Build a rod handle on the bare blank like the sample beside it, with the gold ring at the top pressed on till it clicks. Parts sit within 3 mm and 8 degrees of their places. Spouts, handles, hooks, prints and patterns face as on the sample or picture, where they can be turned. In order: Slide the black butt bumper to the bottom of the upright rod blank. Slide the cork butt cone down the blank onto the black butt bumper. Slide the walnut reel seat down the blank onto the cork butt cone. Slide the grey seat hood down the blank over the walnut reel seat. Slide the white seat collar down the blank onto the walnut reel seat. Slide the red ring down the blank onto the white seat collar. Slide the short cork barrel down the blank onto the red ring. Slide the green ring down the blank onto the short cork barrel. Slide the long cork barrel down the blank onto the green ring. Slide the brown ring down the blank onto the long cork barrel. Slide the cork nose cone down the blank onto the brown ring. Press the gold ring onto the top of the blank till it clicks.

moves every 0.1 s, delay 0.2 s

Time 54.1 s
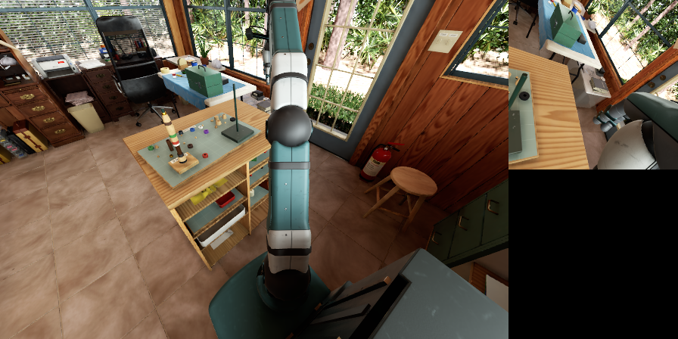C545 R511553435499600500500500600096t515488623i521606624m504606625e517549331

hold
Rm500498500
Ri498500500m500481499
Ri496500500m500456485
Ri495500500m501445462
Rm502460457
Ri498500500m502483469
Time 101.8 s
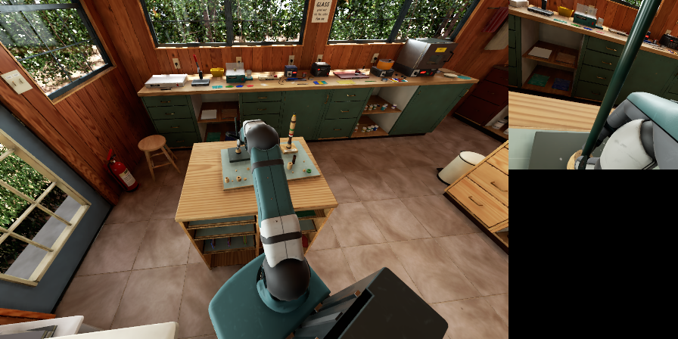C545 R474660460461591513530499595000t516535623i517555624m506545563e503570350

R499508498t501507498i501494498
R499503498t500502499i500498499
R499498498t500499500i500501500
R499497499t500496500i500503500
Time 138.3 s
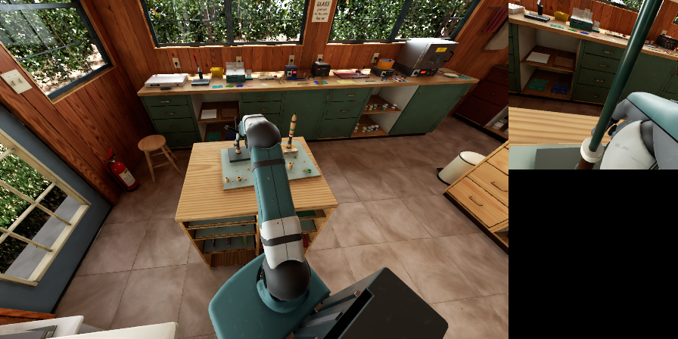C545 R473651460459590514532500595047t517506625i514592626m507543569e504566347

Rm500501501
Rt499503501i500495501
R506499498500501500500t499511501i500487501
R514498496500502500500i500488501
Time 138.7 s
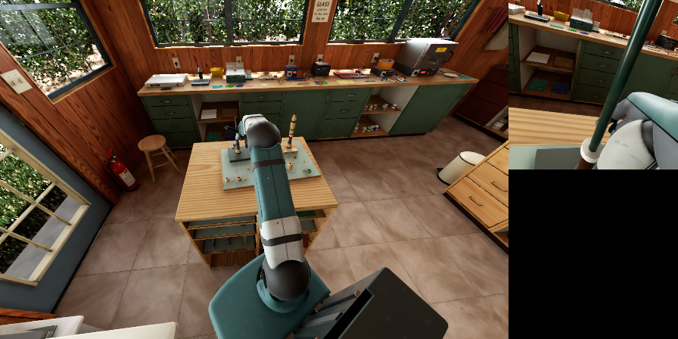C545 R473651460459590514532500595070t516489623i515604624m506543574e504566347

R527498493499504500500t500511500i500492499
R540498491499505499500t500510499i500492499
R550501493499506498500t500511500i500490500
R554504495499506497500t500512500i500488500
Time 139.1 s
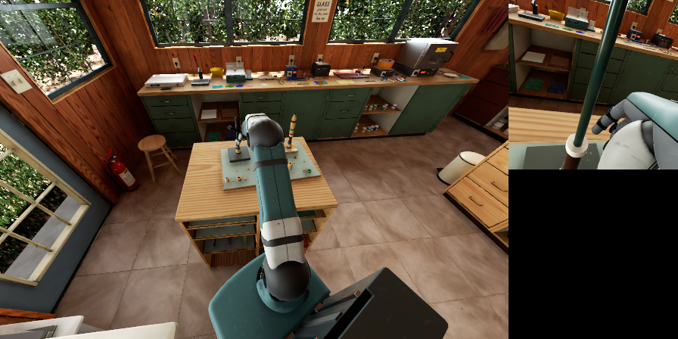C545 R479650459459590515535500594051t515500625i515590626m506544574e507564345

R555507497498505497500t500512500i500490500
R555508500498505496500t500509500i500495500
R556510502498505496500t500501500i500497500
R555511503498505497500t500499500
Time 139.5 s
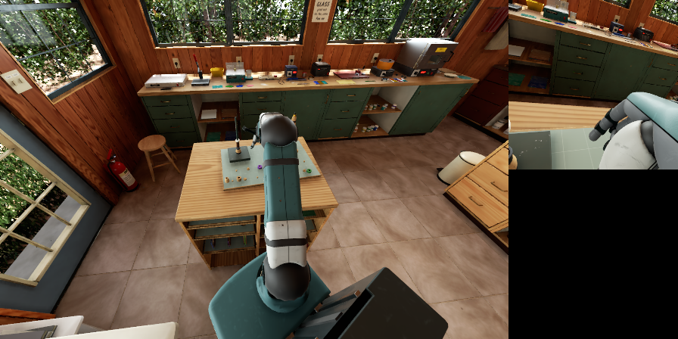C545 R502652456464592517543500590031t515515624i515577626m506544574e515561344

R552513505499505498500t500501499i500496499
R549515508499505498500t501508499i501491499m500500498
R535515510500504499500t500501500i500499500m499500500
R518512510t500500501i500503500m500500501
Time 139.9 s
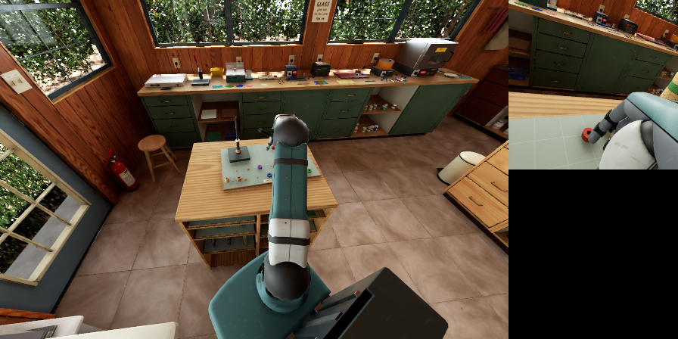C545 R525656458469594517550500587026t515517624i515573625m506544574e523564346

R507507507
R503502502500500500500
hold
hold
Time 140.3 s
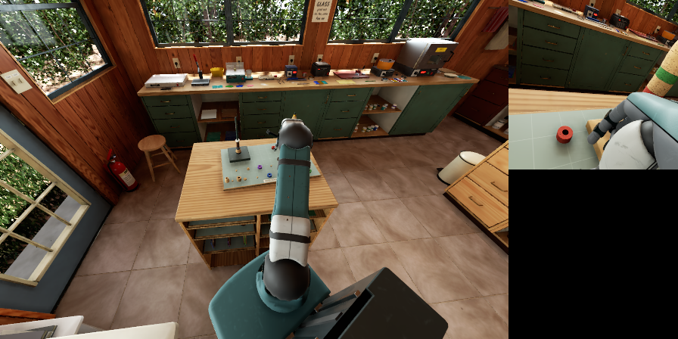C545 R535662462471594518553500585024t515519625i516573625m506544574e527570350

R496502505500499500500
R492505511
R490509519500498500500
R490512526500498500500
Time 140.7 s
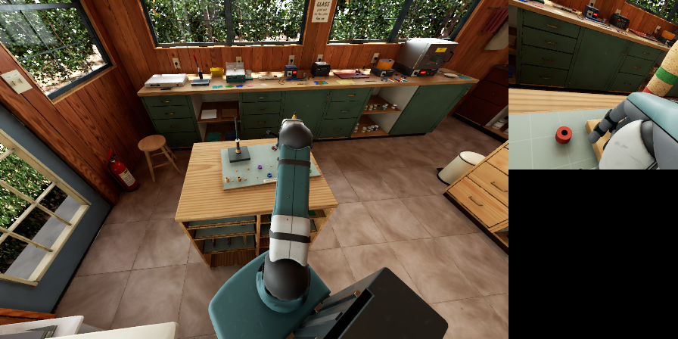C545 R534662463471594518553500585024t515519625i516573625m506544574e527571351

R494516527
R499518523
R501516513
R501512504
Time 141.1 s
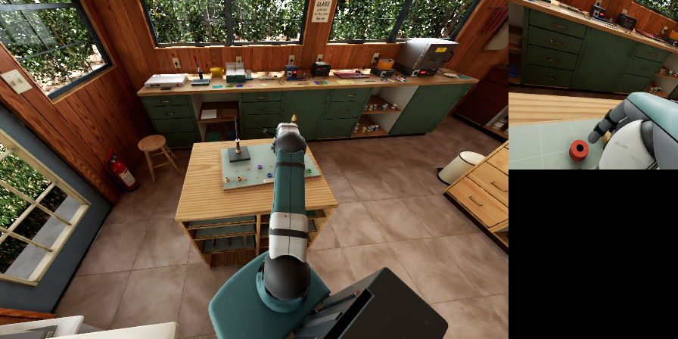C545 R531667472470594517551501586024t515520625i516573625m506544574e526582357

R500506500
R500502500
hold
Rt500507499i500497500
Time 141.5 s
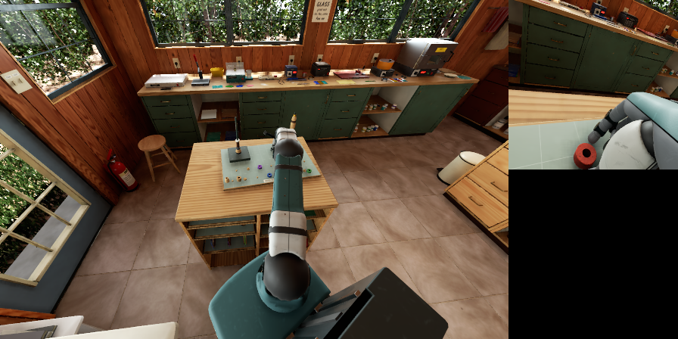C545 R531672476470594517551500586024t515520625i516573625m506544574e526589360

hold
Rt500506500i500497501
Rt500504500i500497500
Ri499496500
Rt499505500i499495500
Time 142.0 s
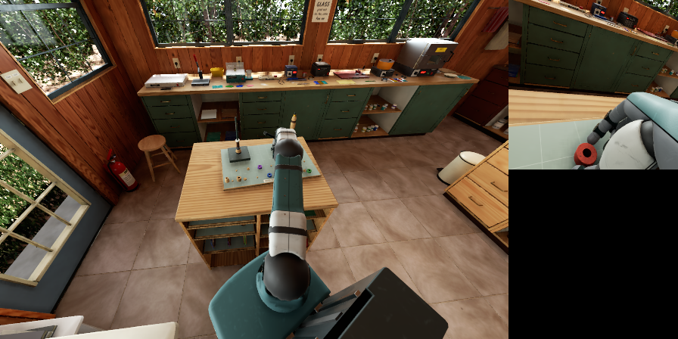C545 R531672476470594517551500586018t516525624i516571625m506544574e526589360

Ri500496500
Rt499505500i500495500
Rt500501500i500499500
Rt500506498i501494498m500500499
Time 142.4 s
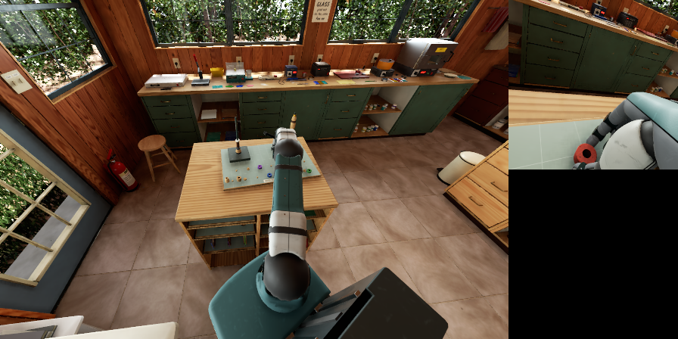C545 R531672476470594517551500586012t515528625i515566626m506544574e526589360

Rt501511497i502490497m500500497
Rt501515495i502487496
Rt500512497i501490498m500500497
Rt500507498i500494498m500500497
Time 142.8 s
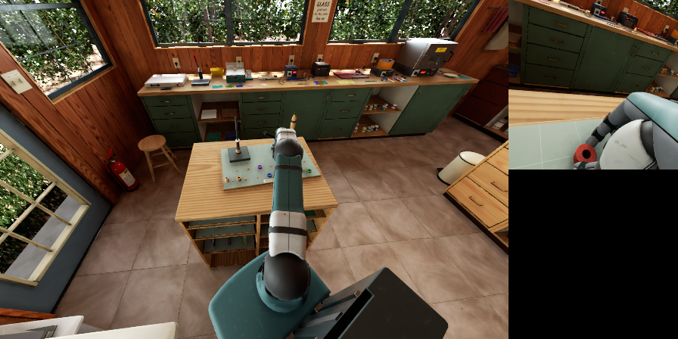C545 R531672476470594517551500586011t516529625i516564625m507544573e526589360

Rt500505499i500495499m500500497
Rm500500497
Rm500500497
R500499500m500500497
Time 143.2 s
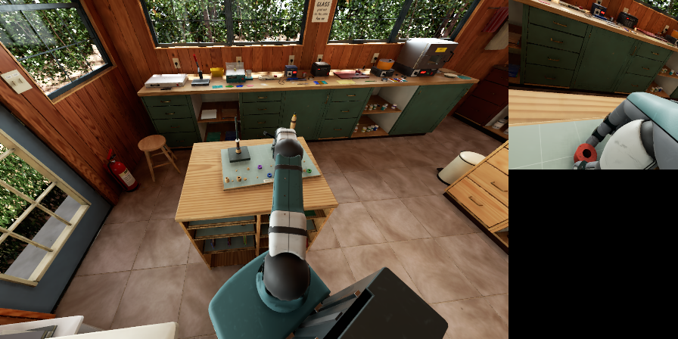C545 R531672476470594517551500586010t516529624i515565625m507544569e526589360

R500493500
R498484499
R490472496500498500500
R480462493500497500500
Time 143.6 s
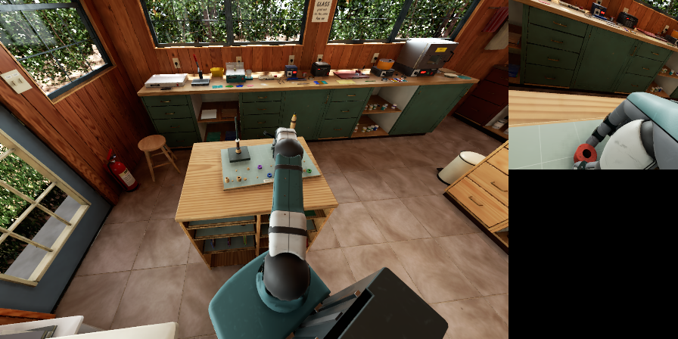C545 R531671476470594517551500586011t515529624i515565625m507544566e526589359

R472457490500496500500
R469457488500495500500
R467457488500495500500
R466457488500495500500t500507498i501493498m500500499
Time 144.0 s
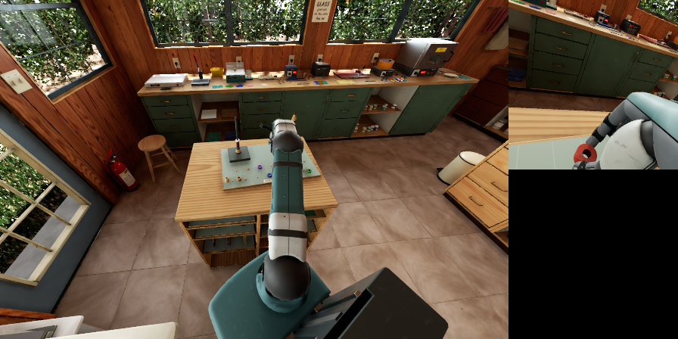C545 R523657473470594516548500588011t515529624i515565625m507544566e523578355

R464457488499495500500t500505499i501494499
R464458488499495500500
R464458488500494500500
R464458488500494500500
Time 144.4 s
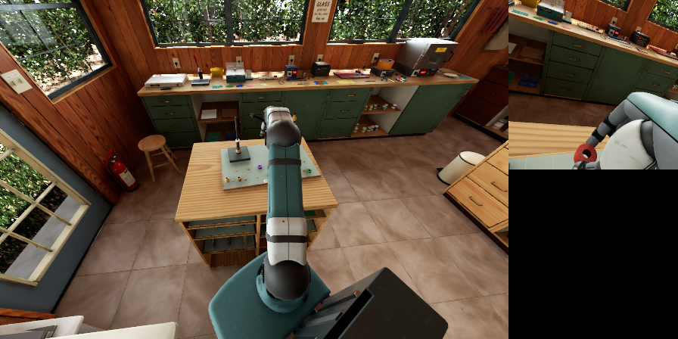C545 R509638468469594514541500591011t515529624i515565625m507544565e517565348

R464458488500494500500
R463458489500494500500
R464460490499495500500
R467463491499495500500
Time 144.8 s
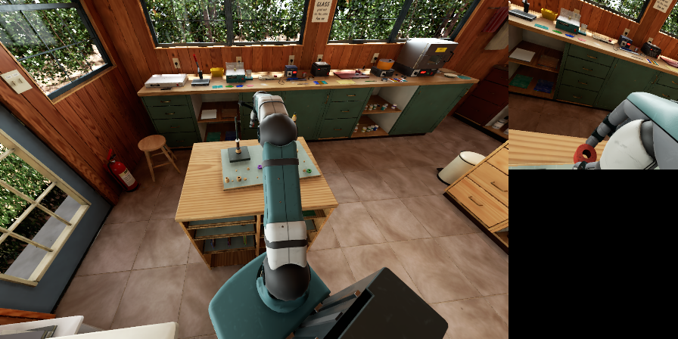C545 R494619462468594512533499594011t515529624i515565626m507544565e512558341

R475473494500496500500
R484483498
R491492500500499500500
hold
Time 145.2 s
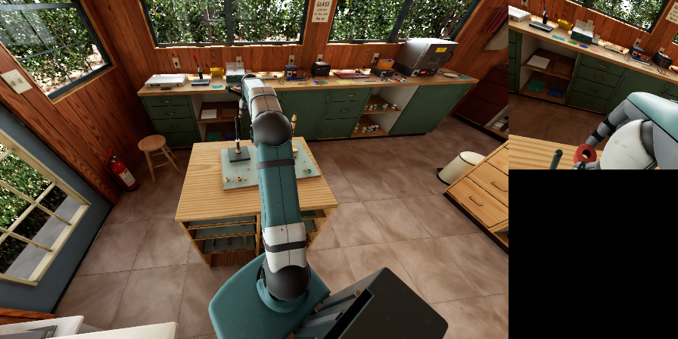C545 R481604459467594509526500597011t515529624i515565626m507544565e508555338

hold
hold
R493502501500499500500
R488504503
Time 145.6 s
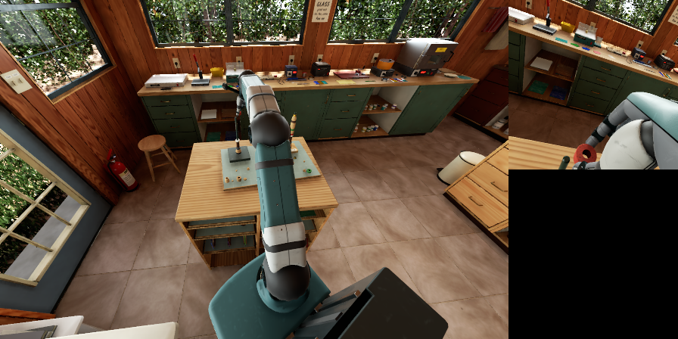C545 R478602459467594509525500597011t515529624i515565626m507544565e507555338

R488505503500499500500
R492506501500499500500
R497506500
R500508500
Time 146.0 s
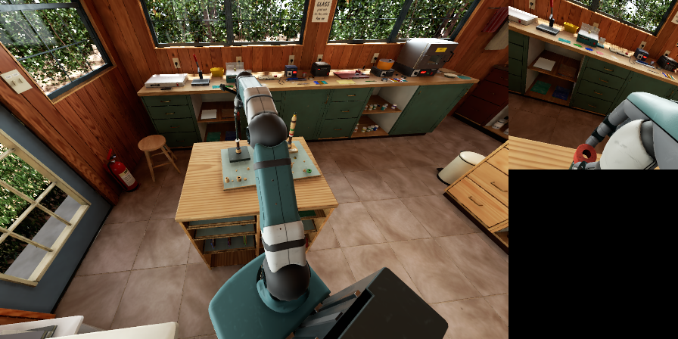C545 R475603459467594508523500597011t515529624i515565626m507544565e506557339

R500510500
R500509500
R500505500
hold
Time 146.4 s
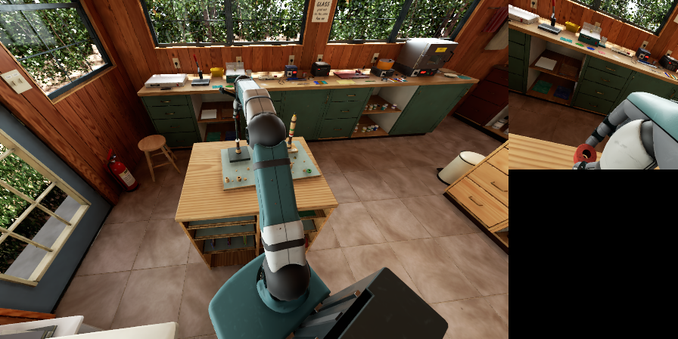C545 R474607459467594508523500597011t515529624i515565626m507544565e505557340

Rt501507498i501493498
Rt501509498i501492498m500501499
R500502500t501511497i501489497
R500506500t501512497i502488496m500501499
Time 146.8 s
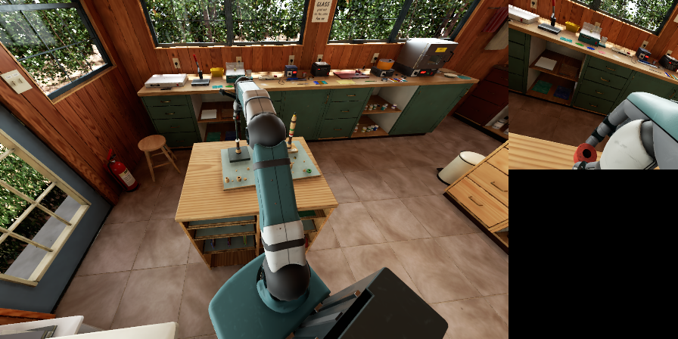C545 R474608460467594508523500597010t515529624i515565626m507544565e505557340

R500511500500501501500t501514496i502486495m500500499
R501516500501504504500i502486496
R501520499501506506500i502487496
R501526499501504504500
